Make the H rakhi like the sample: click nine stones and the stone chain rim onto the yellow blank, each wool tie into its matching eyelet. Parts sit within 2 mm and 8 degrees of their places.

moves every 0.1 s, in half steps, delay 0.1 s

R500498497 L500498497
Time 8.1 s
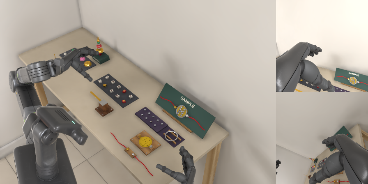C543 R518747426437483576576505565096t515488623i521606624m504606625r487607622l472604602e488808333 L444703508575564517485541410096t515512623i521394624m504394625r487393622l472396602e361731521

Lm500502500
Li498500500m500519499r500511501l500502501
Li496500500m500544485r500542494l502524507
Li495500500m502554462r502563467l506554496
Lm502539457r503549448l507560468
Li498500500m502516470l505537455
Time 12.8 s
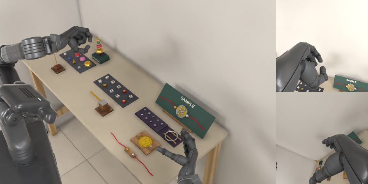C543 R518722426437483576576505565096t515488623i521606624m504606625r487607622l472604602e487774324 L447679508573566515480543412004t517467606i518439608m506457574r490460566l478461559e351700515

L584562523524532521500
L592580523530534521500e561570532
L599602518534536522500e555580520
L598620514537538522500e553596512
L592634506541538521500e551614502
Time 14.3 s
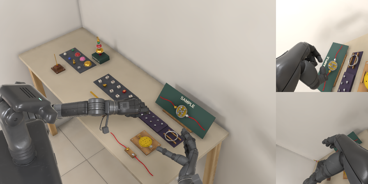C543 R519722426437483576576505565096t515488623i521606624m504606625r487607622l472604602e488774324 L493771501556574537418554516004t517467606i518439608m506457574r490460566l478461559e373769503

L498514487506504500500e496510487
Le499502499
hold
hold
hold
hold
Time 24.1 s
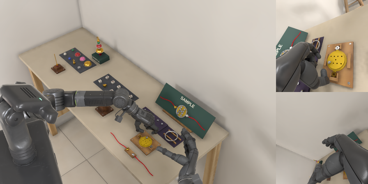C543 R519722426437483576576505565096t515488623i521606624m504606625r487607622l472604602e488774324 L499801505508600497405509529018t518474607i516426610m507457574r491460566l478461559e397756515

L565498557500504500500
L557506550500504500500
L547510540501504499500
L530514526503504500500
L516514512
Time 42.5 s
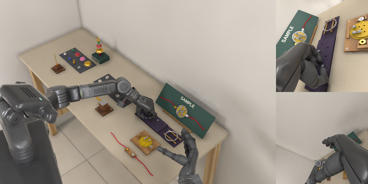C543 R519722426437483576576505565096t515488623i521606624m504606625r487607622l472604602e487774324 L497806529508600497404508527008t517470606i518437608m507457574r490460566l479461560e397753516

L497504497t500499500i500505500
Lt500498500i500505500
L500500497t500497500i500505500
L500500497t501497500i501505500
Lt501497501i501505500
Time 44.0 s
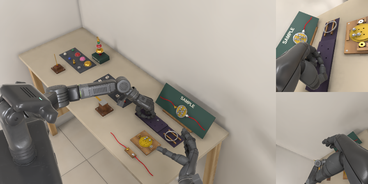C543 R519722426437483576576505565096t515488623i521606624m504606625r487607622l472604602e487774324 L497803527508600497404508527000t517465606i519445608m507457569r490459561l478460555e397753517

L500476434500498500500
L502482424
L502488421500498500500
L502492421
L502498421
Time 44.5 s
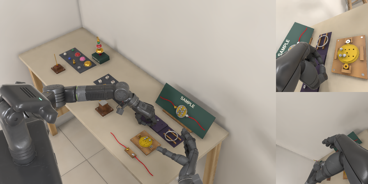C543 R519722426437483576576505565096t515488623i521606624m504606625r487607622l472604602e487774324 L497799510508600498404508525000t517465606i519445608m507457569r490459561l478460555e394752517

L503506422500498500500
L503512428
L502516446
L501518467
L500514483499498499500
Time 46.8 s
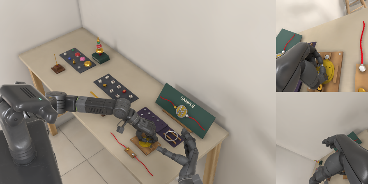C543 R519722426437483576576505565096t515488623i521606624m504606625r487607622l472604602e487774324 L498806491508600498403508524001t517466606i519444608m507457569r490459561l478460555e395759513

Ll500500502
Lt500499500m500500504r500500502
L499494499m500500502r500500502l500500502
L499490499m500500502r500500502
L497486500m499500502r500500502
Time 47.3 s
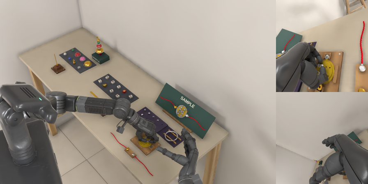C543 R519722426437483576576505565096t515488623i521606624m504606625r487607622l472604602e487774324 L498806491508600498403508524004t517467606i518439608m507457572r490459564l478460558e394759513

L492486503l501501501
L486490506
L482494507
L485498504
L492504503
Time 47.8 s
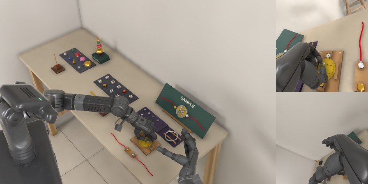C543 R519722426437483576576505565096t515488623i521606624m504606625r487607622l472604602e487774324 L496803493508600498403508524004t517467606i518439608m506457574r490460566l479461559e392757514

L497512500
L499518499
L499520499
L497526500
L494528500i499499503
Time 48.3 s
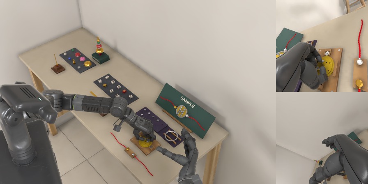C543 R519722426437483576576505565096t515488623i521606624m504606625r487607622l472604602e487774324 L495805493509600498403509524004t517467606i518440605m506457574r490460566l479461559e391757514

hold
Li499497506
Li499497507
hold
L492514500t500507500i497488507
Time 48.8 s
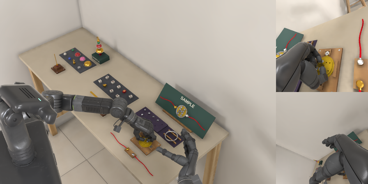C543 R518722425437483576576505565096t515488623i521606624m504606625r487607622l472604602e487774324 L495806493510599497403511524003t517467606i519441604m506457574r490460566l479461559e391757514

L492496500i497486507
L495482511501502504500i497485507
L498474531501504501500i498487505
L498476557501506501500i499496500
L493482576500506500500i501505497
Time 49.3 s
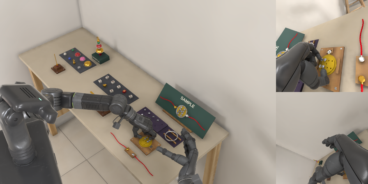C543 R519722426437483576576505565096t515488623i521606624m504606625r487607622l472604602e487774324 L494803496508600498404509525017t517474606i516426612m506457574r490460566l479461559e390755516

L493486588500506500500i502507496
L493492593500508500500
L493498593500508500500i500503499
L492502592500506500500
L493506582500506500500
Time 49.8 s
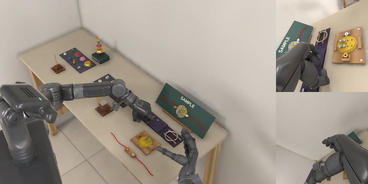C543 R519722426437483576576505565096t515488623i521606624m504606625r487607622l472604602e487774324 L493800519508600497405509531015t517474606i517432608m506457574r490460566l479461559e391750518

L494512564503508500500
L496514541503506500500
L498514523500504500500
L497510509500502500500
hold
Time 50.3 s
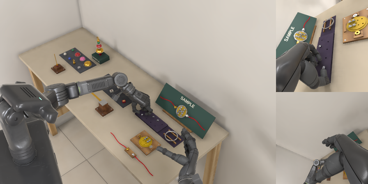C543 R519722426437483576576505565096t515488623i521606624m504606625r487607622l472604602e487774324 L492804535508600496407509536014t517474606i517432608m506457574r490460566l479461559e396751517

hold
hold
L500502497t500496501i501505500
L501508499
L501508499t500497500i501506500
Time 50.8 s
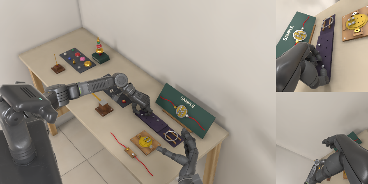C543 R519722426437483576576505565096t515488623i521606624m504606625r487607622l472604602e487774324 L492806535508600496407508537010t517471607i518436608m506457574r490460566l479461559e397752517

L500506497t500498500i500506500
L500504497t500498500i500506500
Lt500497500i500506500
Lt500497500i501506500
Lt500497500i501506499
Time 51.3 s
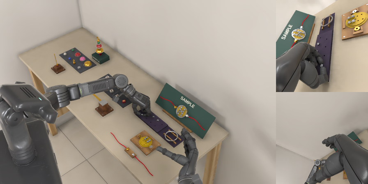C543 R519722426437483576576505565096t515488623i521606624m504606625r487607622l472604602e487774324 L492807535508600496407508537001t517467606i518444609m506457574r490460566l479461559e397753516

L499500499t500497500i501505499
Lt500500499i500502499
Lt500499499i500503498m500499498r500500498l500500499
Lm501500497r500500497l500500497
Lm501500497
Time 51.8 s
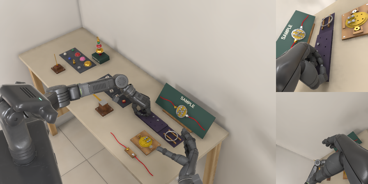C543 R519722426437483576576505565096t515488623i521606624m504606625r487607622l472604602e487774324 L492807535508600496407509537000t517466606i519446608m506456573r490460565l478461558e397753516

L499498499m500500497r500500497
L500490497
L499480496500502500500m500500498r500499498l501499499e496486507
L500472486501508499500
L500470472501514499500
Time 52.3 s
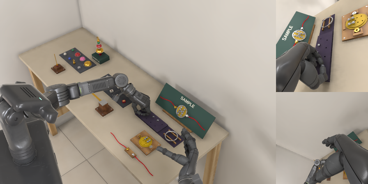C543 R519722426437483576576505565096t515488623i521606624m504606625r487607622l472604602e487774324 L492805535508600496408508538000t517466606i519446608m507456569r490459561l479460556e397752517

L501472445500518500500
L502474424500518500500
L500482411500518500500
L500488411500518500500
L501494412499518501500
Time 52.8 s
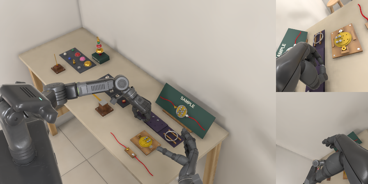C543 R519722426437483576576505565096t515488623i521606624m504606625r487607622l472604602e487774324 L492799516507600496416509553000t517466606i519446608m507457568r490459561l479460555e394751518

L501498412499516501500
L500506414500516500500
L500512419500518500500
L502516441499518499500
L501516465499516499500
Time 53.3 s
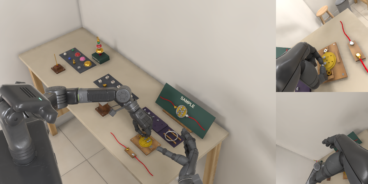C543 R519722426437483576576505565096t515488623i521606624m504606625r487607622l472604602e487774324 L492801496506600495424508565000t517466606i519446608m507457568r490459561l479460555e396754516

L498514484
L498510493500504500500
hold
L499500499
hold
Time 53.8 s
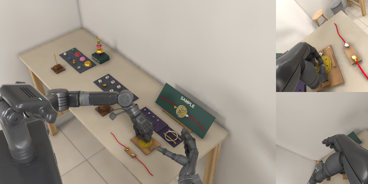C543 R519722426437483576576505565096t515488623i521606624m504606625r487607622l472604602e487774324 L492804493506600494428509569000t517466606i519446608m507457568r490459561l479460555e397756515

hold
hold
L499500499
L499502499
L499504499
L499506499
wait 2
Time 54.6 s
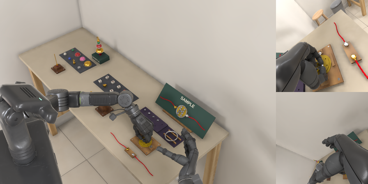C543 R519722426437483576576505565096t515488623i521606624m504606625r487607622l472604602e487774324 L492805493506600494428509569000t517466606i519446608m507457568r490459561l479460555e397756514

hold
Li500501499
Lt500500499i500501500
Lt500501500i500499500
Lt500502500i500498500
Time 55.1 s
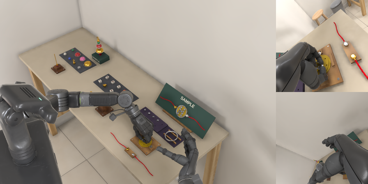C543 R519722426437483576576505565096t515488623i521606624m504606625r487607622l472604602e487774324 L492806493506600494428509569000t517466606i519446608m507457568r490459561l479460555e397756514

Lt500503501i500497500
Lt500503500i499494499m500500502r500500502l500500501
Lt500501500m500500504r500501503l500500502
Lt500498500m500500504
L500496497i500499500r500500502l500500502
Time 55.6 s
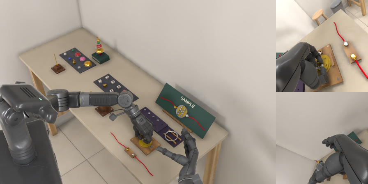C543 R519722426437483576576505565096t515488623i521606624m504606625r487607622l472604602e487774324 L492806493506600494428509569006t517470606i518440608m507457570r490459563l479460556e397756514

L500490497m499500502r500500502
L499486501
L493486507l500501501
L489490511r500500501
L486494514
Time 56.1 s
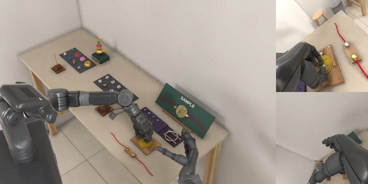C543 R519722426437483576576505565096t515488623i521606624m504606625r487607622l472604602e487774324 L492804494506600494428509569004t518467607i518439608m506457574r490460565l478460559e396755515

L487500513
L494504506e496494504
L500508500
L500514500
L499520499
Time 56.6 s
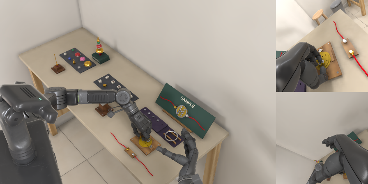C543 R519722426437483576576505565096t515488623i521606624m504606625r487607622l472604602e487774324 L490805497506600494428509569004t518467607i518439607m506457574r490460566l478461559e395755516

L497526500501500501500
L496526501i499499503
L494524503
L494524503i499497506
Li498497507
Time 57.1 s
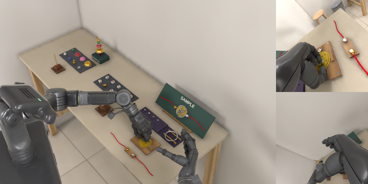C543 R518722425437483576576505565096t515488623i521606624m504606625r487607622l472604602e487774324 L491806496507599493428510569003t517467607i519441604m506457574r490460566l478461559e396755515

Li498496508
L494514503t500507500i497488508
L493496504i497485508
L499482513503492503500i497484507
L512474528501480501500i497487505
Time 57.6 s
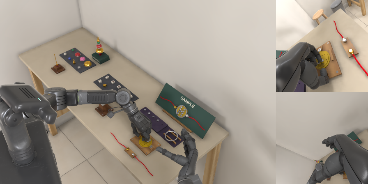C543 R518722426437483576576505565096t515488623i521606624m504606625r487607622l472604602e487774324 L490804497506600494428509569013t517473606i517434609m506457574r490460566l478461559e395755515

L520476542500470500500i499495500
L523482551500466500500i501505497
L523486553500464500500i502507496
L525490555500466500500i501506497
L525494555501466499500
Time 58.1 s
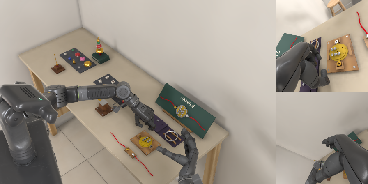C543 R519722426437483576576505565096t515488623i521606624m504606625r487607622l472604602e488774324 L496800510507600495411509546016t517474607i517431609m506457574r490460566l478461559e395752517

L523498553503466500500
L522500555501466501500
L522502555500466500500
L522506552501466499500
L522512546501466499500
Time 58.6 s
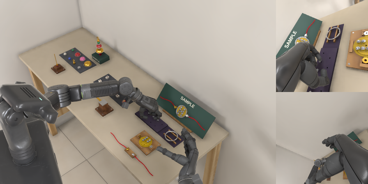C543 R519722426437483576576505565096t515488623i521606624m504606625r487607622l472604602e488774324 L502801525508600498402508516015t517474607i517432608m506457574r490460566l478461559e399752517

L516514535501470499500
L509514520501478499500
L502510507501488501500
hold
hold
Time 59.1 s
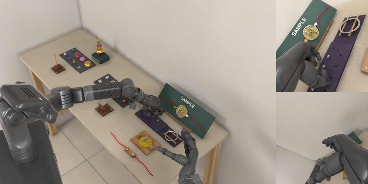C543 R519722426437483576576505565096t515488623i521606624m504606625r487607622l472604602e487774324 L505805532508600500400508496015t517474607i517432608m506457574r490460566l478461559e402754515

L500496497501500499500
hold
L499498499
L499500499t500498500i501505500
L500506497
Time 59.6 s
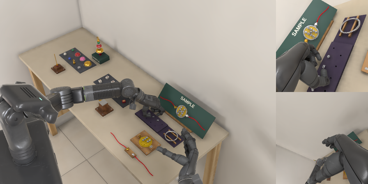C543 R519722426437483576576505565096t515488623i521606624m504606625r487607622l472604602e487774324 L505805532509600500400509496015t517474607i517432608m506457574r490460566l478461559e402754515

L501510496t500497500i501505500
L500510497t500497500i500505500
Lt500497500i500505500
L500502497t500497500i500505500
Lt500497500i501506500
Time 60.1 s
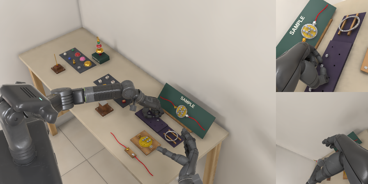C543 R519722426437483576576505565096t515488623i521606624m504606625r487607622l472604602e487774324 L506807531509600500400509496006t517469607i518440608m506457574r490460566l478461559e402755515

Lt500497500i501506500
Lt500497500i501506499
Lt500497500i500505499
L499500499t500500499i500502499
Lt501499499i501502498m500500498r500500498l501500498
Lm500500497r500500497
Lt500498500i500503499l500500497
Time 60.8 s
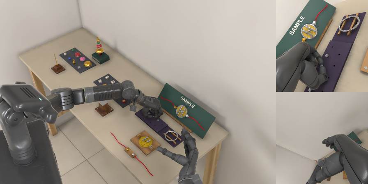C543 R519722426437483576576505565096t515488623i521606624m504606625r487607622l472604602e487774324 L506807531509600500400509496000t518466606i519446608m506457573r490460565l479461558e402755515

L499494499m500500497r500500497
L499484499
L497476492500492500500
L494470480501478499500
L488472463501470499500t500498499m500499499r500499499l501499499e475494506
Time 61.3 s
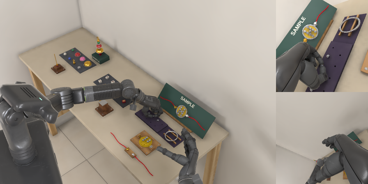C543 R519722426437483576576505565096t515488623i521606624m504606625r487607622l472604602e487774324 L506805531508600500401508494000t517466607i519446609m506457569r490460562l478461556e402754515

L485476449501466499500
L484482439501466499500
L482486435500466497500
L482488435500466497500
L482492438501464499500
